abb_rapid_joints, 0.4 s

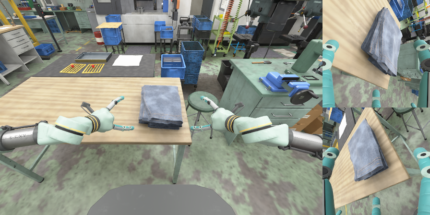R joints 62 62 -75 138 47 -74 -95, 512 -203 213, 77 28 -57, -54 -19 -82, 142, tips 0 -82 147, 71 41 147, -71 41 147. L joints 71 61 -86 138 43 -73 -88, 513 193 213, 78 -28 -56, 53 -19 83, 142, tips 0 82 147, 71 -41 147, -71 -41 147. Torso joints 422. Base. Head 0 43. Camera 108 0 643, 73 0 -68, 0 -100 0
T_ROB_R: MoveAbsJ [62.4,62.2,-74.8,137.5,46.6,-73.6,-94.5], vmax, fine, tool0;
T_ROB_R: g_MoveTo 142.1;
T_ROB_R: Set_thumb [0.0,-81.9,146.9];
T_ROB_R: Set_index [70.8,41.4,146.7];
T_ROB_R: Set_middle [-70.9,41.2,146.8];
T_ROB_L: MoveAbsJ [71.5,61.1,-86.2,137.7,43.4,-72.8,-88.4], vmax, fine, tool0;
T_ROB_L: g_MoveTo 142.1;
T_ROB_L: Set_thumb [0.0,81.9,146.9];
T_ROB_L: Set_index [71.3,-41.0,146.7];
T_ROB_L: Set_middle [-70.9,-41.4,147.0];
Set_torso [422.1];
Set_base [0.0,0.0,0.0];
Set_head [-0.1,42.9];

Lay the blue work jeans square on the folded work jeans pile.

T_ROB_R: MoveAbsJ [63.1,62.7,-74.8,137.4,47.7,-73.4,-95.2], vmax, fine, tool0;
T_ROB_R: Set_thumb [0.0,-81.8,147.0];
T_ROB_R: Set_index [70.6,41.4,146.8];
T_ROB_R: Set_middle [-70.7,41.3,146.9];
T_ROB_L: MoveAbsJ [72.2,61.5,-86.2,137.7,44.5,-72.7,-89.2], vmax, fine, tool0;
T_ROB_L: Set_thumb [0.0,81.8,146.9];
T_ROB_L: Set_index [71.0,-41.1,146.9];
T_ROB_L: Set_middle [-70.7,-41.4,147.1];
Set_base [-0.1,0.0,0.0];
